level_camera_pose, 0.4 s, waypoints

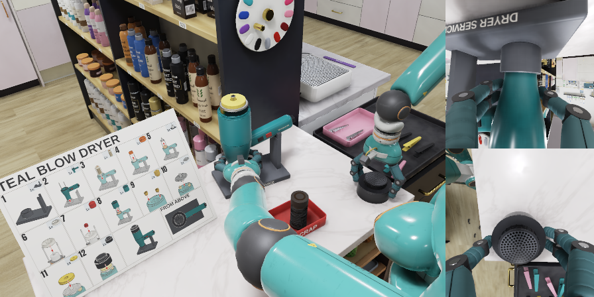R 343 701 739, -1 100 1, -65 -1 76, 79, tips 0 -51 146, 12 46 147, -12 45 147. L -11 650 814, -9 34 94, -100 -1 -9, 54, tips 0 37 146, 12 -33 147, -12 -36 147. Base. Camera 735, -5 60 80, 100 8 0
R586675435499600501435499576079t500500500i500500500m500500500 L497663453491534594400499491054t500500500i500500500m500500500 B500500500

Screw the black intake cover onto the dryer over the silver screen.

R586675435499600501435499576061t500529496i500479498m500479497 L497663453491534594400499491036t500470490i500518495m500521495
